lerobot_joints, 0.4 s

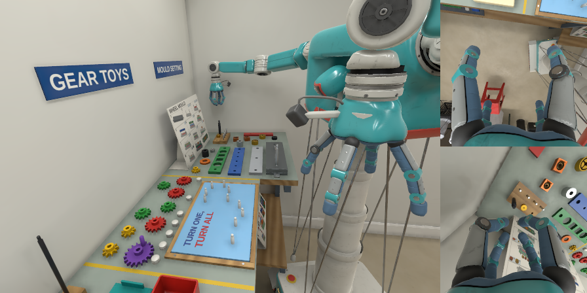R joints 47 69 -30 43 72 -93 -89, 456 -678 228, -1 0 -100, 39 92 0, 27, tips 0 -20 123, 20 0 123, 0 20 123, -20 0 123. L joints 24 98 -20 129 -82 86 -10, 311 413 296, 1 0 -100, 60 -80 0, 126, tips 0 73 123, 73 0 123, 0 -73 123, -73 0 123. Torso joints 555. Base. Camera 511 669 477, -3 -93 -37, -100 6 -7
{"right_j1.pos": 47.1, "right_j2.pos": 69.5, "right_j3.pos": -29.7, "right_j4.pos": 42.5, "right_j5.pos": 72.1, "right_j6.pos": -93.4, "right_j7.pos": -89.1, "right_grip.pos": 21, "right_thumb_x.pos": 0.0, "right_thumb_y.pos": -19.7, "right_thumb_z.pos": 122.7, "right_index_x.pos": 20.3, "right_index_y.pos": 0.0, "right_index_z.pos": 122.5, "right_middle_x.pos": 0.0, "right_middle_y.pos": 20.4, "right_middle_z.pos": 123.0, "right_ring_x.pos": -19.7, "right_ring_y.pos": 0.0, "right_ring_z.pos": 122.6, "left_j1.pos": 23.9, "left_j2.pos": 97.9, "left_j3.pos": -20.2, "left_j4.pos": 129.2, "left_j5.pos": -82.0, "left_j6.pos": 86.3, "left_j7.pos": -10.4, "left_grip.pos": 100, "left_thumb_x.pos": 0.0, "left_thumb_y.pos": 72.7, "left_thumb_z.pos": 123.1, "left_index_x.pos": 72.8, "left_index_y.pos": 0.0, "left_index_z.pos": 123.1, "left_middle_x.pos": 0.0, "left_middle_y.pos": -72.8, "left_middle_z.pos": 123.1, "left_ring_x.pos": -72.8, "left_ring_y.pos": 0.0, "left_ring_z.pos": 123.1, "t1.pos": 555.3, "forward.pos": 0.0, "left.pos": 0.0, "turn_left.pos": 0.0}

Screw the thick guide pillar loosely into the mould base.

{"right_j1.pos": 46.1, "right_j2.pos": 68.8, "right_j3.pos": -25.3, "right_j4.pos": 43.2, "right_j5.pos": 68.9, "right_j6.pos": -95.1, "right_j7.pos": -89.2, "right_grip.pos": 21, "right_thumb_x.pos": 0.0, "right_thumb_y.pos": -19.5, "right_thumb_z.pos": 122.7, "right_index_x.pos": 20.4, "right_index_y.pos": 0.0, "right_index_z.pos": 122.5, "right_middle_x.pos": 0.0, "right_middle_y.pos": 20.4, "right_middle_z.pos": 123.0, "right_ring_x.pos": -19.8, "right_ring_y.pos": 0.0, "right_ring_z.pos": 122.6, "left_j1.pos": 23.2, "left_j2.pos": 98.0, "left_j3.pos": -18.9, "left_j4.pos": 129.4, "left_j5.pos": -81.7, "left_j6.pos": 86.5, "left_j7.pos": -10.3, "left_grip.pos": 100, "left_thumb_x.pos": 0.0, "left_thumb_y.pos": 72.7, "left_thumb_z.pos": 123.1, "left_index_x.pos": 72.8, "left_index_y.pos": 0.0, "left_index_z.pos": 123.1, "left_middle_x.pos": 0.0, "left_middle_y.pos": -72.8, "left_middle_z.pos": 123.1, "left_ring_x.pos": -72.8, "left_ring_y.pos": 0.0, "left_ring_z.pos": 123.1, "t1.pos": 519.7, "forward.pos": -0.1, "left.pos": 0.0, "turn_left.pos": 0.0}
